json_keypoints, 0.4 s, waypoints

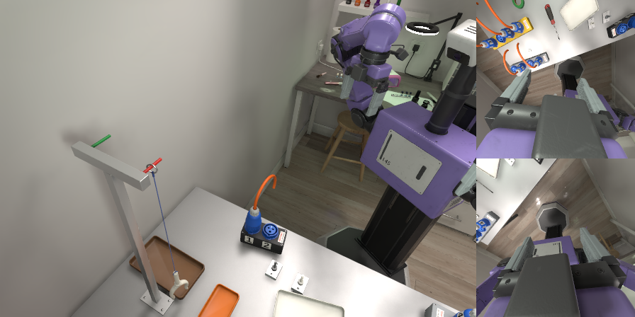R 344 -100 483, 0 0 -100, 0 -100 0, 94. L 448 310 521, 0 0 -100, 0 -100 0, 94. Base. Camera 998 387 905, -37 -66 -66, -89 46 3
{"right": {"points": [343.4, -100.6, 602.7, 343.5, -43.3, 482.9, 343.9, -157.3, 482.6]}, "left": {"points": [448.1, 309.8, 640.6, 448.6, 252.8, 520.6, 448.4, 366.8, 520.6]}, "base": [0.0, 0.0, 0.000]}

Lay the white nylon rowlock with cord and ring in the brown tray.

{"right": {"points": [344.4, -99.0, 602.6, 344.5, -42.0, 482.7, 344.8, -156.0, 482.6]}, "left": {"points": [449.2, 310.9, 639.8, 449.4, 253.8, 519.9, 449.3, 367.8, 519.8]}, "base": [111.3, 12.1, 0.218]}
